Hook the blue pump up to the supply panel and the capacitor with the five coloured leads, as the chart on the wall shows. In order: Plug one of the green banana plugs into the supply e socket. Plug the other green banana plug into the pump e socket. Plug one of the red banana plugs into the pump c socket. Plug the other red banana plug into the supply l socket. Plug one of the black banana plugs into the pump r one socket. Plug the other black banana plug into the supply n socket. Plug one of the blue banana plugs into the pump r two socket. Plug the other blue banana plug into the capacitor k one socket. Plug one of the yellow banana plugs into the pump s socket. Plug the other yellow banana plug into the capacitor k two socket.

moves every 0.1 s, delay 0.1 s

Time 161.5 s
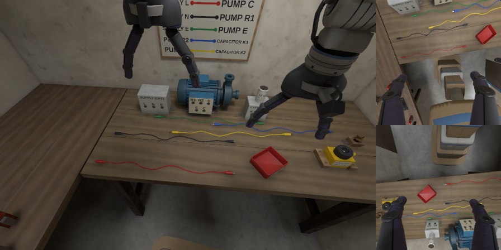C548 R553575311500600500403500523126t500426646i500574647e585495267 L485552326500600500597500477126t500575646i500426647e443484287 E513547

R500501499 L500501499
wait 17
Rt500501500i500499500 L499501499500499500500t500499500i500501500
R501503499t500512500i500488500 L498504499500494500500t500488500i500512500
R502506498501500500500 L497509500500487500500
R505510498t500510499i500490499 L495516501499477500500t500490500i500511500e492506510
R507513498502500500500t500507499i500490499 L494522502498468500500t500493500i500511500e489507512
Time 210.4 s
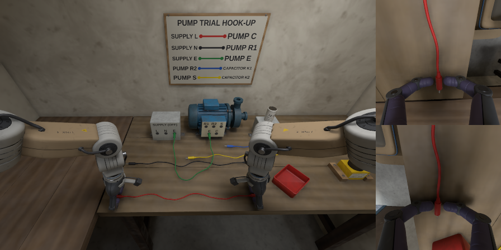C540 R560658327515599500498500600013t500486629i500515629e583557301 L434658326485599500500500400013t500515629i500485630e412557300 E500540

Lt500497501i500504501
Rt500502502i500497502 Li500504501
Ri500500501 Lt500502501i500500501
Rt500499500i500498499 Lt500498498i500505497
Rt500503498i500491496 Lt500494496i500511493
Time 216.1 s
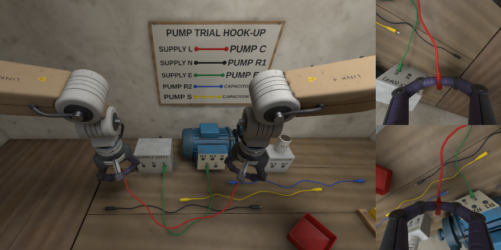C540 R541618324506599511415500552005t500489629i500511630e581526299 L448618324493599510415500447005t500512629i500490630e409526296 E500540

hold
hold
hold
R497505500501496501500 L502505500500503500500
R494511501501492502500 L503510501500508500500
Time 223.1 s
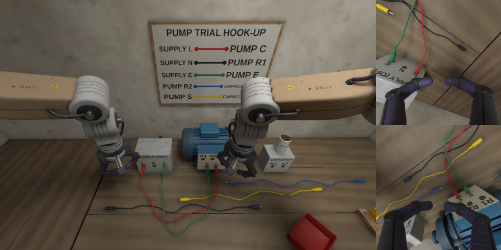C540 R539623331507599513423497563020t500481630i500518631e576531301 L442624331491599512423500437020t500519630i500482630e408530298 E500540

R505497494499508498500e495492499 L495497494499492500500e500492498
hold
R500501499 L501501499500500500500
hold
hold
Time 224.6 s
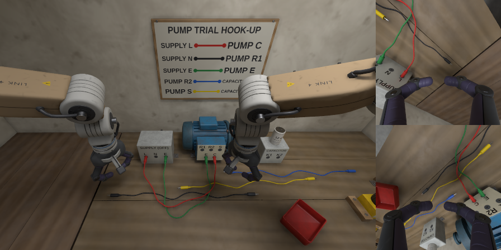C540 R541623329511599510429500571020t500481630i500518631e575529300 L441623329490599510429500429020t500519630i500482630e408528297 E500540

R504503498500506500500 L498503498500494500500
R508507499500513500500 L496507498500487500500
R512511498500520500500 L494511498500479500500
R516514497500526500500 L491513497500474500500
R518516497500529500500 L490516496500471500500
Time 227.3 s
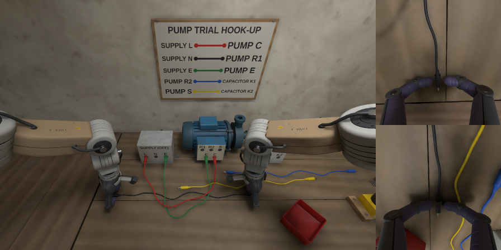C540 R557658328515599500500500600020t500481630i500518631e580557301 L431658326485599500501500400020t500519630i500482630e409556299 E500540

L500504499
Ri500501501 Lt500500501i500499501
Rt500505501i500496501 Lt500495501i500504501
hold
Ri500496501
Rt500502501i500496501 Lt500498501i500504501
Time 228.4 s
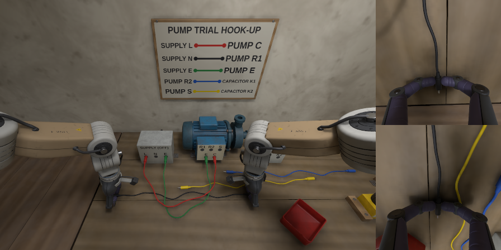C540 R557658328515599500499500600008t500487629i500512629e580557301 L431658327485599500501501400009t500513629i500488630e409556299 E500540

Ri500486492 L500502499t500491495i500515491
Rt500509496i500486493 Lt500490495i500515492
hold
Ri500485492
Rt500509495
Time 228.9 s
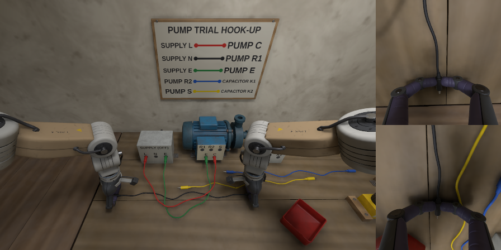C540 R557658328515599500499500600006t500488628i500510629e580557301 L431658327485599500501500400005t500512628i500490629e410556299 E500540

hold
Rt500512494i500482490 L500501499t500488494i500518490
R500498498t500518489i500474481 L500497499t500482489i500526481
R500492498t500518488i500473480 L500492499t500482487i500527479
R499486499 L501487499t500481487i500529477
R499482498t500514491i500477484 L501483498
R498479498t500511494i500481489 L502479497t500484489i500526481
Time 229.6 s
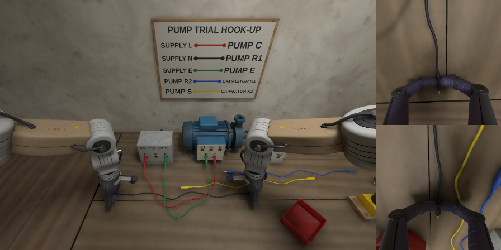C540 R557654328515599500499500600005t500489628i500510629e582554301 L431654326485599501501501400004t500511629i500490629e408553299 E500540

R497475497500499500500t500508496i500485492 L504475497500501500500t500487492i500521486
R494468496500496500500 L506468497500504500500t500491494i500517490
R492463496500492500500e499468501 L509463496500508500500t500491495i500515491e501470501
R489464495500484500500t500510494i500484490e495464500 L512464495499516500500t500490494i500517490e506465500
R487471494499476500500e495472499 L514471495499524500500t500488492i500520487
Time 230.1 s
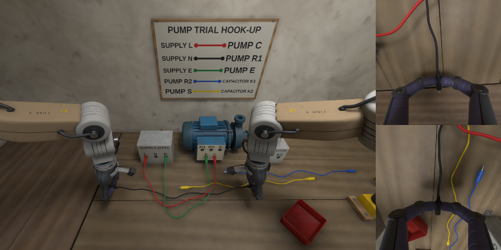C540 R553636326514599503486499599005t500489629i500510630e583540302 L436636325486599503487501401005t500511629i500490630e407540299 E500540

R487478495499473500500t500509494i500485491e498479498 L515478496499528500500t500487491i500521485
R487481496499472501500t500510494i500484490e497483498 L516481497500528500500t500486491i500522484
R488483495499472501500e497486498 L515483497500528499500t500484489i500525481
R488483495500472501500e499485497 L515483497499528499500
R487484495500471501500t500509495i500485491e497486497 L515484496499529499500t500484489
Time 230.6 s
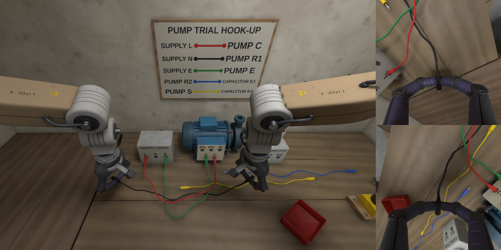C540 R547625324511599508442500582005t500489629i500510630e582531300 L443625324489599508443501418004t500511629i500490630e409530298 E500540

R488485496499473500500e498486497 L514485496499528500500i500525482
R491488496499479500500t500511493i500482488 L511487497499522500500t500487492i500520486
R494492497499485500500t500509494i500485491 L508492498499515500500t500488493i500520487
R497496498500492501500 L505496499500507499500t500491495i500516491
R499499499
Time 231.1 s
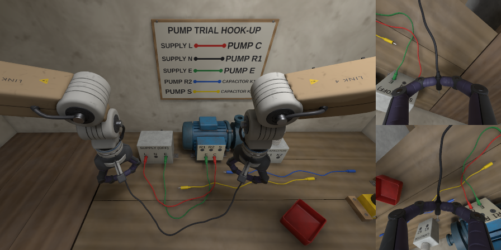C540 R542618323507599511415500553005t500488629i500510630e582525299 L449619323493599510415500447005t500511629i500490630e410525297 E500540

L500501499500500500500i500516490
hold
hold
hold
hold
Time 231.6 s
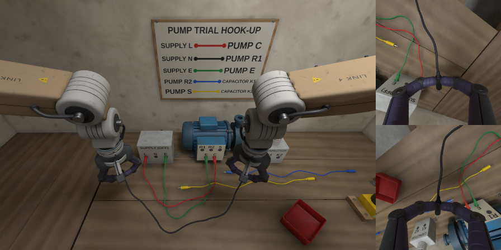C540 R542618323506599511415499552005t500488629i500510630e582525299 L449618323494599510415500447005t500511630i500490630e410526297 E500540

hold
B501500500
B507500503
B517500507
B525499510
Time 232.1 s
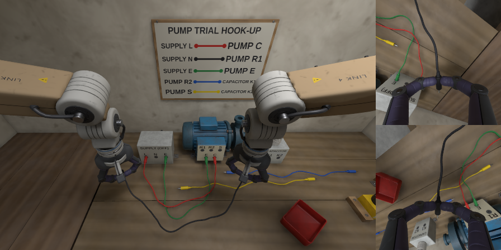C540 R542618324506599511415499552005t500488629i500510630e582525300 L449618323494599511415500447005t500511630i500490630e410526298 E500540

L500501500 B530499512
B531500513
B528500511
B520500508
B510500504
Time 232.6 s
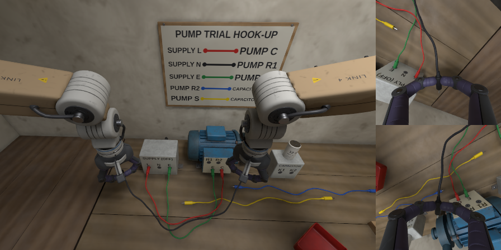C540 R542618323506599511415500552005t500488629i500510630e582525299 L449619323494599510415500447005t500511630i500490630e410525297 E500540

hold
hold
hold
hold
hold
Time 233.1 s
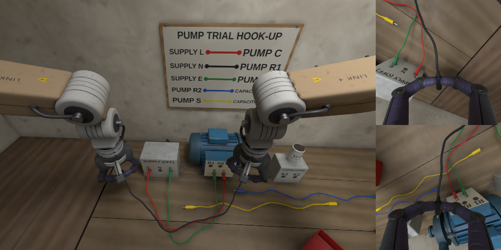C540 R542618323506599511415499552005t500488629i500510630e582525299 L449618323494599510415500447005t500511630i500490630e410526297 E500540

hold
hold
hold
hold
R497502499500498500500 L503503499500503500500
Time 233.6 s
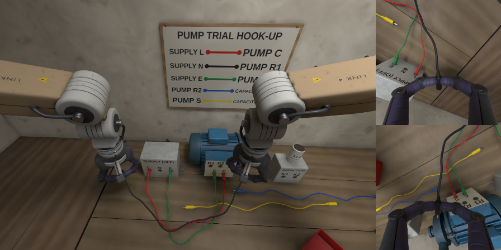C540 R542618323506599511415499552005t500488629i500510630e582525299 L449618323494599510415500447005t500511630i500490630e410526297 E500540

R492504498499495501500 L508507499500506500500
R485507498498490501500 L514514500500511500500
R478509498497485501500 L521520500500517500500
R471512498497480501500 L527526500500523500500
R468514498496478501500 L531529500500526499500
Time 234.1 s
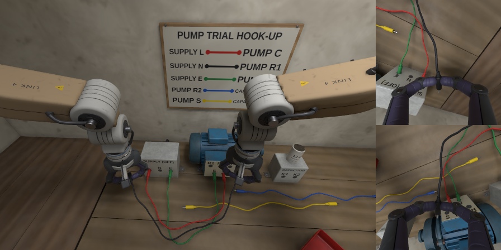C540 R534621323503600508407500536005t500488629i500510630e575528301 L457625323496599511406500466005t500511630i500490630e418531300 E500540

R469516499496479501500 L530531502500525499500t500488493i500519487
R472517502497481501500 L527530505500522500500t500486491i500522484
R481516506498487501500t500510494i500484490 L518525508500515500500t500484489i500524481
R489516510499493501500t500509495i500485491 L512522510500509499500t500483488i500527479
R496517513500497500500 L505519513t500481486i500529475e511512501
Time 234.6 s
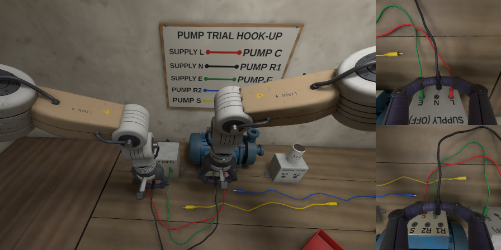C540 R520630324500600502400500504005t500488629i500510630e562535302 L470640326500599510400500504004t500511629i500490630e430542302 E500540

R500516514500499500500 L502516514t500481485i500530474
R501512513t500509494 L501511513501500500500
R501508511 L500508511t500483489i500527479
R500503508 L500504508t500487492i500523484
R500501506 L500501506t500490494i500518488
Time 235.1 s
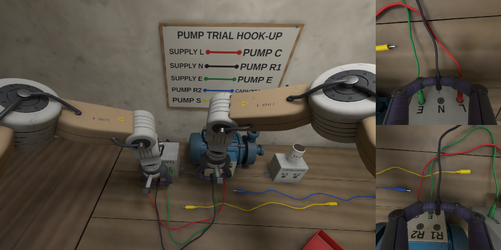C540 R519636332500600501400500502005t500488629i500510630e557540302 L471647334501599511400500506004t500511630i500490630e434546302 E500540

R501501503 L500500503t500491495i500516490
hold
hold
hold
hold
R500501501506501500500 L500500503
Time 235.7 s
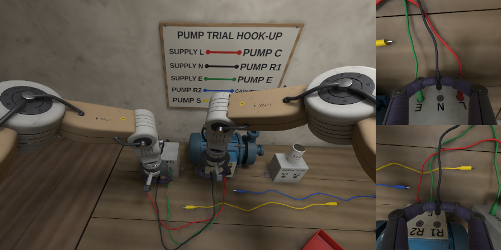C540 R520636333500600502400500502005t500488629i500510630e557540302 L471647335501599511400500506005t500511630i500490631e434546302 E500540

R500501504510502500500 L500500506
R500500506508501500500 L500500507
R500500508e496497499 L500500507
R500500508 L500500508501500500500
R501500508 L500500508
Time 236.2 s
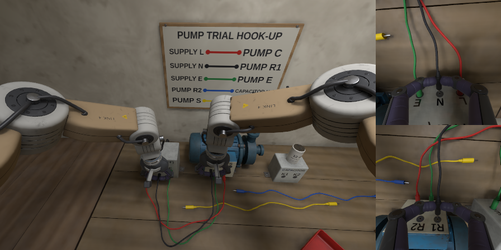C540 R520636337500599512400500504005t500488629i500510630e558539302 L471647339501599511400500506005t500511630i500490631e436547302 E500540

R501500508 L501500509t500489493i500518488
R501500509t500511493i500482488 L501501511t500487491i500520485
R501501509t500513492i500479486 L501501510t500485490i500523482
R501500510t500515490i500477483 L501501511t500483488i500525479e505507499
R501500511t500517488i500474480 L501501512t500482486i500528477
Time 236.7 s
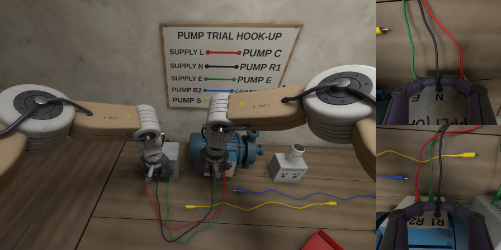C540 R520636340500599511400500504005t500489629i500510630e556540303 L471646342501599511400500506004t500511630i500490631e438548303 E500540

R502500511t500519486i500472477 L501501512t500480484i500530474
R502500509i500471476
hold
hold
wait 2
R501500504 L501501505
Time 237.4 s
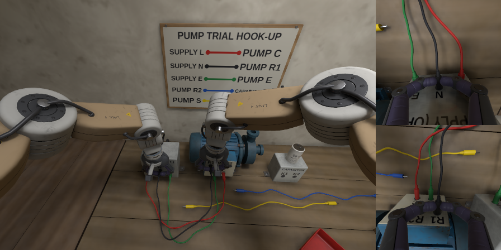C540 R520636341500599511400500503005t500489629i500510630e556540303 L471646344501599511400500507004t500511630i500490631e438549303 E500540

R501500501 L501501502
R501500499500501500500 L501501500
R501500498 L501501498
hold
hold
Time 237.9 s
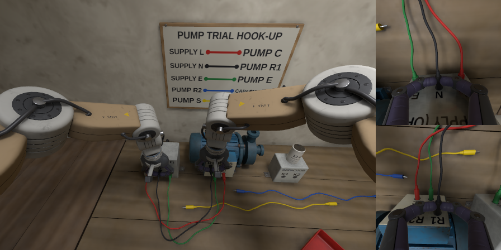C540 R520636340500599512400500504004t500489629i500510630e557540302 L471646342501599512400501506004t500511630i500490631e437548302 E500540

hold
R501500500t500510494i500483490 L501501499t500489493i500517489
Rt500499500i500499500 L501501500t500499500i500501500
Rt500498500i500501500 Lt500502500i500498500
Rt500496500i500504500 Lt500504500i500496500
R500500500t500496499i500504499 L500501500t500506499i500493499
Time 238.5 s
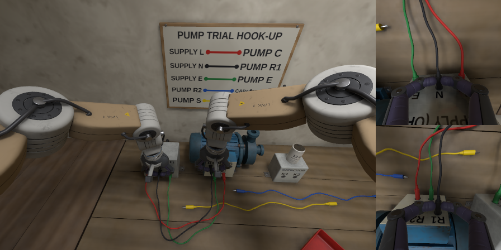C540 R520636340500599512400500504010t500486629i500513631e556540302 L471646342501599512400500506007t500513630i500490631e437548302 E500540

R500498499t500500499i500499499 L500499500t500502500i500497500
R500494498t500498500i500503500 L500495498t500505501i500492501
R501488496t500498501i500504500 L500489496t500506501i500492501
R503478493500502500500t500497501 L498477493500498500500t500503500i500495500
R508472490500506500500 L497469490500493500500i500499500
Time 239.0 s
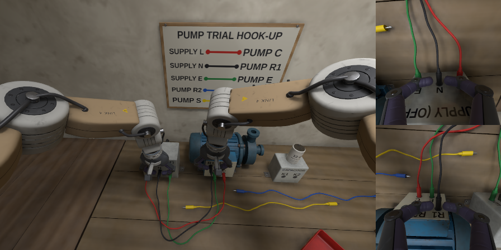C540 R520630339500599512400500505018t500483630i500517630e559535301 L471641341501599512400500505022t500520630i500481631e435544302 E500540

R519477488501515500500 L494469487500483500500t500499500i500501500
R531488487501524499500 L492476484500475501500t500499500
R537494487500528499500e531493499 L491481483501470501500i500501500
R538497487500529500500e529496498 L491484484501468501500e494486499
R537499488501529499500 L491485485501469500500e498484498
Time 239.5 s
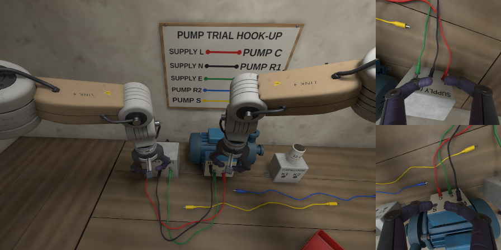C540 R536623333506599512411500546020t500482630i500518630e574530301 L467627333495599513408500460020t500519630i500482630e429536302 E500540

R535500489501527499500 L491487486501471501500e500482497
R526500491500520499500 L493491489500478501500e502486497
R517500493500513499500 L496494492500486501500
R508500496 L498497496500493500500
R502501498500502500500
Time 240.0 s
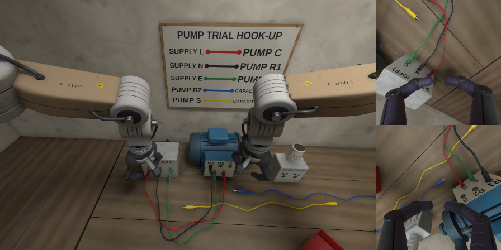C540 R549622329511599511430500572020t500482630i500518630e583530300 L464622329490599511427500431020t500519630i500482630e428530301 E500540

hold
hold
hold
R500500499 B500495500
B500485499
B499475498
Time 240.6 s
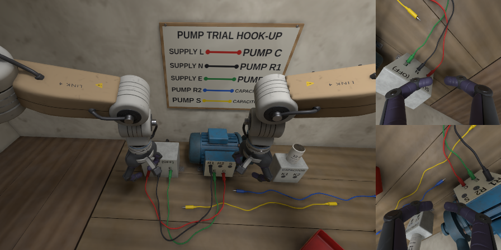C540 R549622329511599510430500572020t500482630i500518630e585530300 L464622329490599511427500431020t500519630i500482630e430530301 E500540

B499465497
L501500498 B499456496
B499449495
B498442494
B498437494
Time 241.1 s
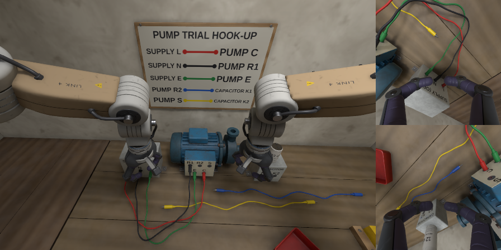C540 R549622329511599510430500572020t500482630i500518630e584530300 L464622329490599511427500431020t500519630i500482630e428530300 E500540

B499435494
B499433494
B498432494
B498435494
B498437494
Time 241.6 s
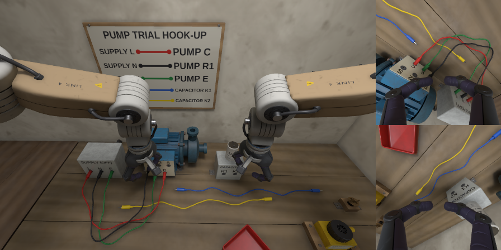C540 R549622329511599510430500572020t500482630i500518630e587530299 L464622329490599511427500431020t500519630i500482630e431530301 E500540

B498443495
B499451496
B499459496
B499468497
B500477498
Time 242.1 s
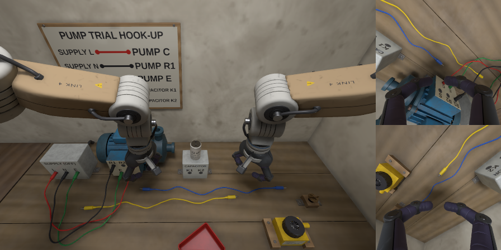C540 R548622329510599510430500572020t500482630i500518630e584530300 L463622329490599511427500431020t500519630i500482630e429530300 E500540

B500487499
hold
hold
hold
hold
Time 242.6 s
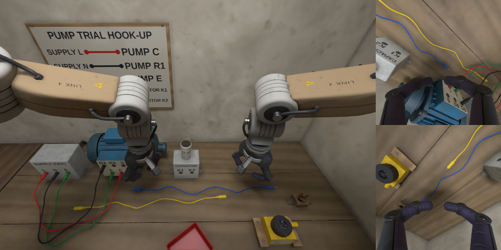C540 R549622329511599510430500572020t500482630i500518630e583530300 L464622329490599511427500431020t500519630i500482630e428530301 E500540

R504503500500504500500 L499502500500496500500
R509505501500508500500e502499499 L496505500500491500500e503499500
R516508502500514500500e504499499 L494509502500484500500e505501500
R523510504500520500500e508504499 L492511503500478500500e503507502
R527513505500524500500 L490513504500474500500
